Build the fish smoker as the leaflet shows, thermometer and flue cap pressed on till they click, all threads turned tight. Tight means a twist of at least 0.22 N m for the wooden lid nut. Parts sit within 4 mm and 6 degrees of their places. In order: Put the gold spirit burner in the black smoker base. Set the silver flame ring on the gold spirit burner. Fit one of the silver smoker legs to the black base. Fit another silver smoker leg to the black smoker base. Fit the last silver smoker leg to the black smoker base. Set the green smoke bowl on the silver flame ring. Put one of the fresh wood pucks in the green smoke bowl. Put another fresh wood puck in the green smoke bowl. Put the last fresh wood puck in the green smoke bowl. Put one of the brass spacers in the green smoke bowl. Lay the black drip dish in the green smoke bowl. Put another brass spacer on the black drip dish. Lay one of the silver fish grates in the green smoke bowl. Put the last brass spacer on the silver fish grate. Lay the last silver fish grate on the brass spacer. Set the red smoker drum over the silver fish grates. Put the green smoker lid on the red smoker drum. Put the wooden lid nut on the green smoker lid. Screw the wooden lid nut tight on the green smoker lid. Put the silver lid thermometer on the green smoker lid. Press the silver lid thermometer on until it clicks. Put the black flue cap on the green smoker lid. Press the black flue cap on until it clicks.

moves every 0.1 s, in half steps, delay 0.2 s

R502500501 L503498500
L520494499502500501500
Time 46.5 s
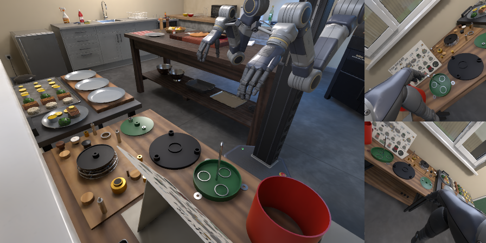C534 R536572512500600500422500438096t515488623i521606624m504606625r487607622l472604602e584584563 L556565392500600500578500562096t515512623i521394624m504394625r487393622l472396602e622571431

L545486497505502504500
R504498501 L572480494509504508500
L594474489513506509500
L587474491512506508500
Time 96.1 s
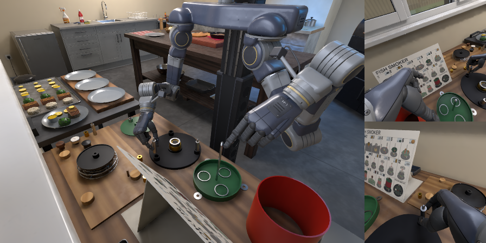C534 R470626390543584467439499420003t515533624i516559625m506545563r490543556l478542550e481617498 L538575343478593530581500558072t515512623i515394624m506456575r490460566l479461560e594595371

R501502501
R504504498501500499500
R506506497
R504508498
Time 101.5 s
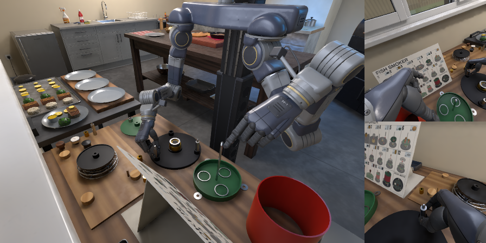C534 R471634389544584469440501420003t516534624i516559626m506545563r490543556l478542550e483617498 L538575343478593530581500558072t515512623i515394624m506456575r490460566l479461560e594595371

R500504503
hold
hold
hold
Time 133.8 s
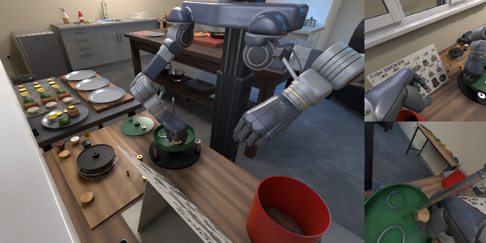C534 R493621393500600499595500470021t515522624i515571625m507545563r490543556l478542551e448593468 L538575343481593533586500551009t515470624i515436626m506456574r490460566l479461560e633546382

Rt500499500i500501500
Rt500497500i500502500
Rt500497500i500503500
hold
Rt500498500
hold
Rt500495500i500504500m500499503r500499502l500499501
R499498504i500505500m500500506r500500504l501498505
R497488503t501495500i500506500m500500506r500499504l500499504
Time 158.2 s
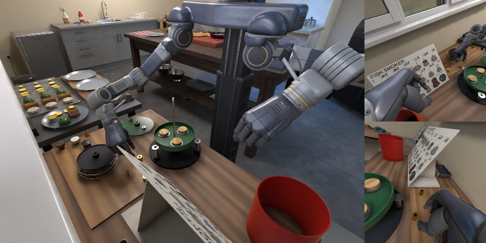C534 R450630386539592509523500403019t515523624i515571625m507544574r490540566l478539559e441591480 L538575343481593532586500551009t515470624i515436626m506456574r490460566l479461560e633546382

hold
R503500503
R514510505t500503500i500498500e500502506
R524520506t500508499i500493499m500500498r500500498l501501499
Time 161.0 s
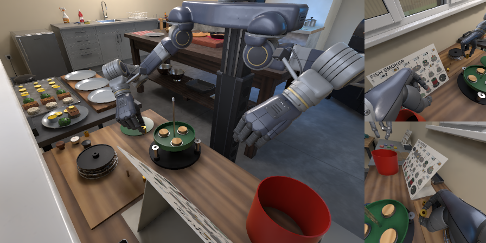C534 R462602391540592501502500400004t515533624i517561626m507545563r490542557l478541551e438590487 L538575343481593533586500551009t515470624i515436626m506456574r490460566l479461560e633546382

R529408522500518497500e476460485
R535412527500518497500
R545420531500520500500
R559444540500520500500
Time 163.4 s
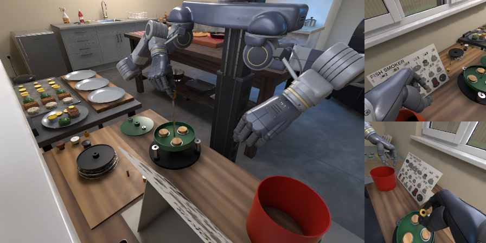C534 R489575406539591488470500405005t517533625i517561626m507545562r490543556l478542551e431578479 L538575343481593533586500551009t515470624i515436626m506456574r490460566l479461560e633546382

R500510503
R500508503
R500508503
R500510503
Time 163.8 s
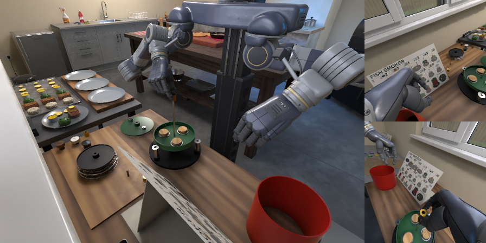C534 R489578406539591488470500405005t517533625i517561626m507545562r490543556l478542551e432580480 L538575343481593533586500551009t515470624i515436626m506456574r490460566l479461560e633546382

hold
hold
hold
R502520504
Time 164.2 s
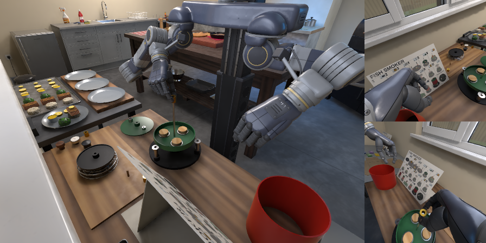C534 R489579406539591488470500405005t517533625i517561626m507545562r490543556l478542551e433581481 L538575343481593533586500551009t515470624i515436626m506456574r490460566l479461560e633546382

R500542503t501518494
R500560503e524542542
R499572504500498500500e531548552
R499576504e537550554
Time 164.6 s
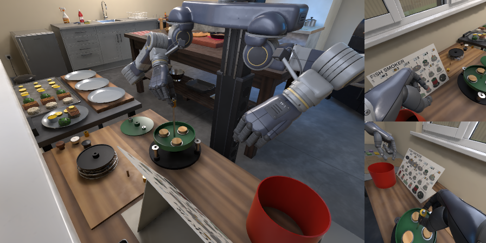C534 R489586406539591488470500405005t517533625i517561626m507545562r490543556l478542551e435585484 L538575343481593533586500551009t515470624i515436626m506456574r490460566l479461560e633546382

R502578504500500500500e539546551
R502576504e541540550
R500576503e539534549
R500572503e536526543
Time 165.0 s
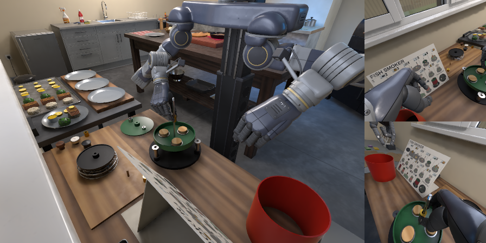C534 R490603406539591488471500404005t517533625i517561626m507545562r490543556l478542551e443596496 L538576343481593533586500551009t515470624i515436626m506456574r490460566l479461560e633546382

R502564504e529518536
R502544504e519510524
R500524503e510504512
R500512503e504502507
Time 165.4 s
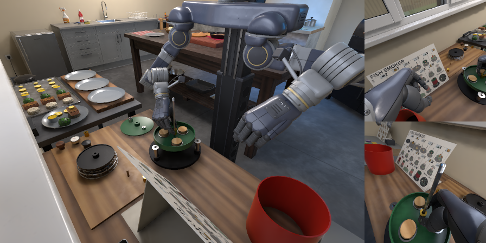C534 R490618406539591488471500404005t516533625i517561626m507545562r490543556l478542551e451602505 L538575343481593533586500551009t515470624i515436626m506456574r490460566l479461560e633546382

R500508503
R500504503
hold
hold
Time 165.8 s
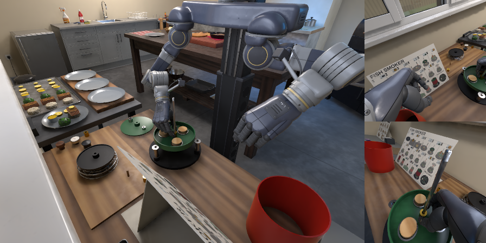C534 R490621406539591488471500404005t516533625i517561626m507545562r490543556l478542551e453603507 L538575343481593533586500551009t515470624i515436626m506456574r490460566l479461560e633546382

Rt501509497i501491497
Rt499500500i500500501
Rt500499500i500502500
Rt500498500i500502500
Rt500497500i500502499
hold
Rm500500502r500499501l500499501
Ri499500500m500499506r500500503l500500503
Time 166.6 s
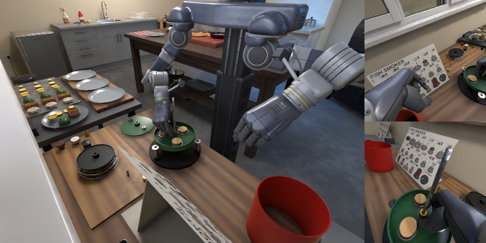C534 R490621406539591488471500404009t516530625i517564626m507545562r490543556l478542551e453603507 L538575343481593533586500551009t515470624i515436626m506456574r490460566l479461560e633546382

Rt499498500i499503500m500498507r500499504l500499504
Rm500498505r500496505l501498506
R500498503m500499504r500498506
Rl500500502
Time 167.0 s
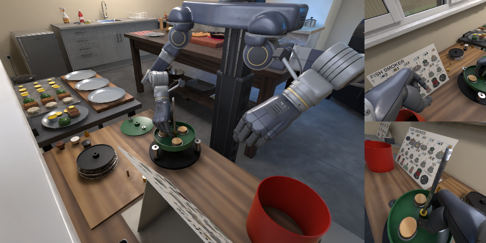C534 R490621406539591488471500404011t516528625i516565626m507543568r490543559l478542554e453603507 L538575343481593533586500551009t515470624i515436626m506456574r490460566l479461560e633546382

R497492503t500497500i500502500m500500502r500501503l500500502
R494480503m500500502r500500502
R483462506t500496500i500503500
R468442511m499501502l501499501
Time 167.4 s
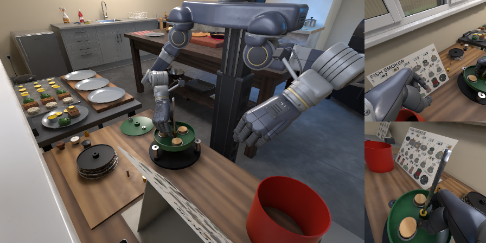C534 R489621406539591488471500404013t515526625i516568625m507542572r490541565l478540558e453602507 L538575343481593533586500551009t515470624i515436626m506456574r490460566l479461560e633546382

R446438510500502500500
R424452505500504500500
R407472497500508500500t500499500i499501500
R401488491500512500500e478476512
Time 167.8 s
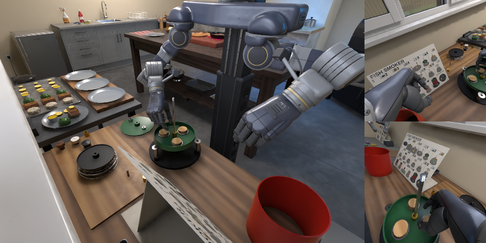C534 R482610407539591488470500405019t515523625i516571626m506543574r490540566l479539560e447598506 L538575343481593533586500551009t515470624i515436626m506456574r490460566l479461560e633546382

R401496488500512500500e479478510
R399498487500512500500e482480505
R399498487500512500500t500499500i500501500e483480500
R401498485499512501500e483480495
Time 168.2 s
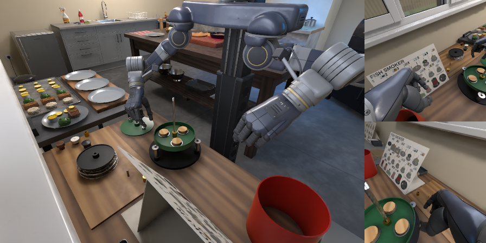C534 R461606405538591485463501407020t515522625i515572626m506543574r490540566l479539560e442593508 L538575343481593533586500551009t515470624i515436626m506456574r490460566l479461560e633547382

R401502483499514501500t500498500e483482489
R403510480500514500500t500499500e483484483
R409520474500514500500t500499500i500501500e487486476
R414532465499514501500e489490471
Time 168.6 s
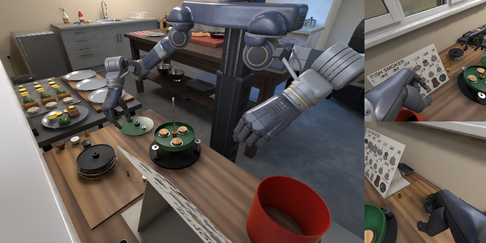C534 R438606401537591482454500411021t515521625i515573626m506543574r490540566l479539560e438588507 L538575343481593533586500551009t515470624i515436626m506456574r490460566l479461560e633546382

R423546459499514501500t500499500
R432556455499514501500
R445554459500512503500t500499500i500501500
R461542468500508503500
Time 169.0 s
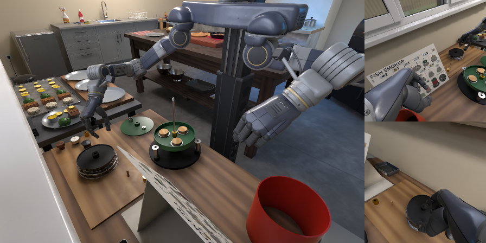C534 R418613394535591478446501416023t515520625i515574626m506543574r490540566l479539560e435586501 L538575343481593533586500551009t515470624i515436626m506456574r490460566l479461560e633546382

R477526481499506501500
R491512495
hold
hold
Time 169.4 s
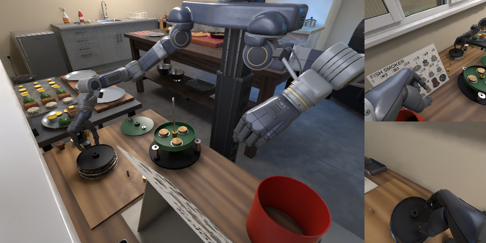C534 R408623386533591476440501420024t515520625i515574626m506543574r490540566l479539560e435586493 L538575343481593533586500551009t515470624i515436626m506456574r490460566l479461560e633546382

hold
hold
R518508490i499499500
R531516479t500501500e502502486
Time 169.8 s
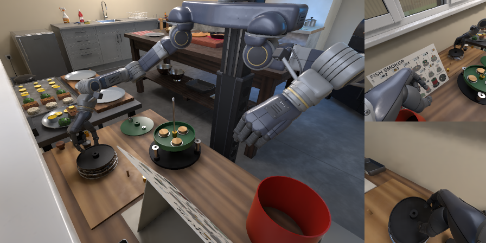C534 R408623386533591475440500420024t515520625i515575626m506543574r490540566l479539560e435586493 L538575343481593533586500551009t515470624i515436626m506456574r490460566l479461560e633546382

R526522484t500506499i500494499m500500499r500500499l500500499
R514522491t500504500i500496500m501500500r500499500
R508516497t500505500i500495500r500500501
R504508501t500503500i500496500m500500501r500500501
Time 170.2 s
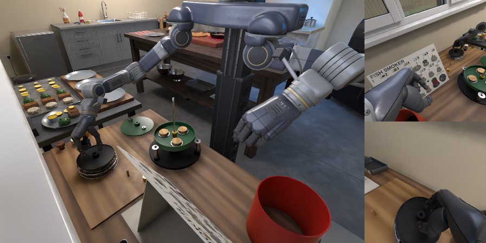C534 R413627382533591476440500420019t515523624i515571625m506543574r490540566l479539559e436587491 L538575343481593533586500551009t515470624i515436626m506456574r490460566l479461560e633546382

R501504501t500504500i500494500
Rt500504500i500495500l500500501
Rt500504500i500495500
Rt500505500i501494500
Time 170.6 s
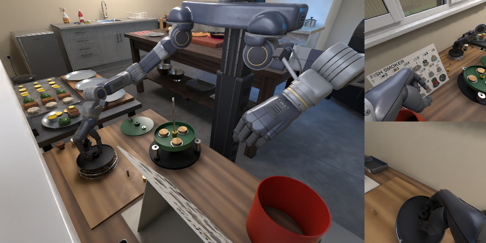C534 R414629382533591475440500420012t515527624i515566626m506543574r490540566l479539559e437588490 L538575343481593533586500551009t515470624i515436626m506456574r490460566l479461560e633546382

Ri500499500
Rt500506498i501494498m500501499r500500499l500500499
Rt501512496i502487495m500500497r500500497l501500497
Rt500514496i502484495
R500496503t500507498i501492498m500500497r500500497l501501497
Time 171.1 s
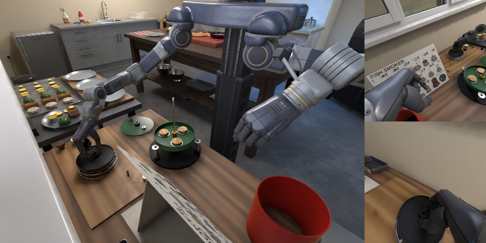C534 R413629382533591475440500420008t516530625i515564626m506543574r490540566l478539560e436588490 L538575343481593533586500551009t515470624i515436626m506456574r490460566l479461560e633546382

R502478504500498500500i501493498m500500497r500500497l501501497
R506456506m500500497r500500497
R526436508500494500500m500500497r500500497l500500498
R551424510500490500500t501508498i501492498m500500497r500500497l500500498e485480510
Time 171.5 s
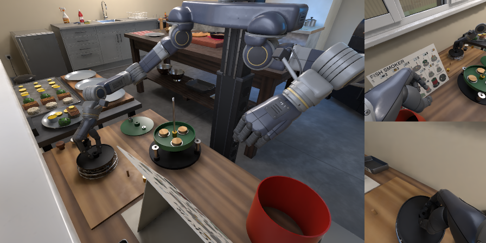C534 R414627382533591476440500420008t515529624i515562625m506544570r490540562l479540556e436588490 L538575343481593533586500551009t515470624i515436626m506456574r490460566l479461560e633546382

R570420514500486500500t501510497i501490497m500500497l500500498e485480510
R577422515500484500500t502512497i502489497m500500497r500501498l500501498e487482507
R580424515500484500500t502513496i502487496m500500497r500501498e487480502
R578426514500484500500t502515496i503485495m500501498e486476495
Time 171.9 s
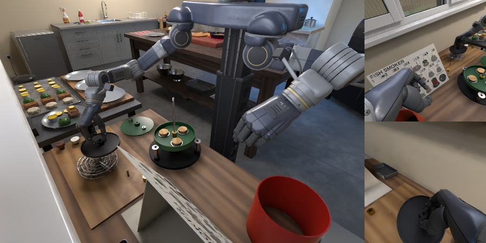C534 R424612384534592478446500416008t515530624i515562625m506544566r490540559l479540553e433584493 L538575343481593533586500551009t515470624i515436626m506456574r490460566l479461560e633546382

R578426514500484497500t502516495i503484494m500501498r499501499l500501499e486474489
R580424515500484497500i502484494e484470485
R580424515500482500500r500501499
R580426515500482500500r500501499
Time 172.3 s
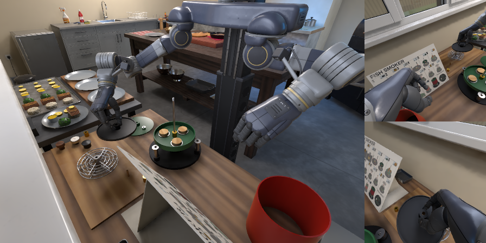C534 R441595387536591482456500410008t515530624i517562625m507545563r490541557l479541552e430579492 L538575343481593533586500551009t515470624i515436626m506456574r490460566l479461560e633546382

R580426515500484500500
R581428519501484499500
R584440528500482497500e491464472
R589456537499482499500e494474480
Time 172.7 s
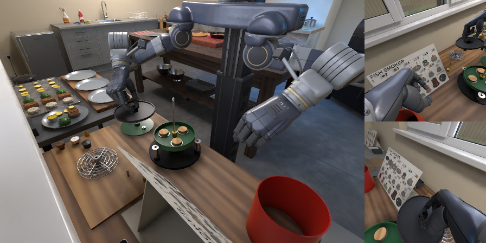C534 R459579390538592487468500405008t515530624i515562625m507545563r490542556l478542551e427572487 L538575343481593533586500551009t515470624i515436626m506456574r490460566l479461560e633546382

R588480550500482500500e498494490
R582500559500484500500e501506499
R566510552501488499500e503512503
R545510540501490499500e504510501
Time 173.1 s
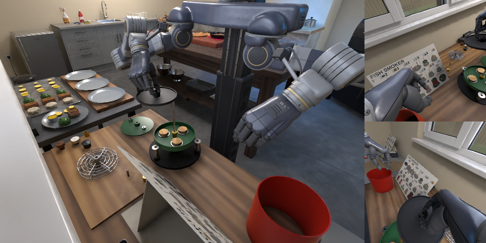C534 R479570397539592492481500402008t515530624i515562625m507545563r490542556l478542551e426566482 L538575343481593533586500551009t515470624i515436626m506456574r490460566l479461560e633546382

R523506522e502508504
hold
hold
R500498503
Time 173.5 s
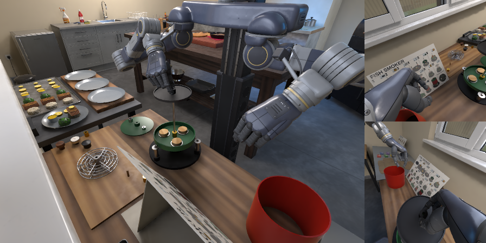C534 R489572406540592496488500401008t515530624i515562625m507545563r490542556l478542551e426568483 L538575343481593533586500551009t515470624i515436626m506456574r490460566l479461560e633546382

hold
R501504501
R501508501
R501510501
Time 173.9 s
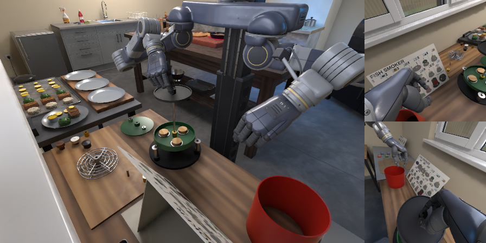C534 R490572406540591496488501401008t515530624i515562625m507545563r490542556l478542551e426568483 L538575343481593533586500551009t515470624i515436626m506456574r490460566l479461560e633546382

R501510501
R501510501
R501508501
R500508503
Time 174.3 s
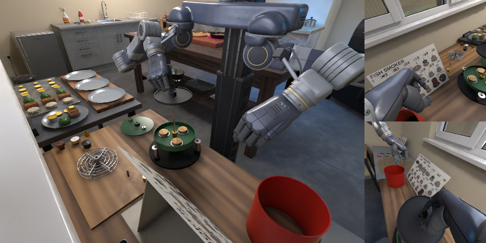C534 R490574405540591496488501401008t515530624i515562625m507545563r490542556l478542551e427570483 L538575343481593533586500551009t515470624i515436626m506456574r490460566l479461560e633546382

R500508503
R500508503
R500508503
R500508503
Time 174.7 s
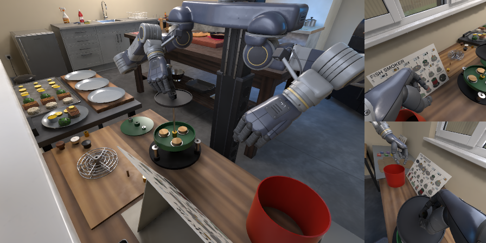C534 R490577405540591496488501401008t515530624i515562625m507545563r490542556l478542551e427571484 L538575343481593533586500551009t515470624i515436626m506456574r490460566l479461560e633546382

R500508503
R500508503
R499510504
R500498503
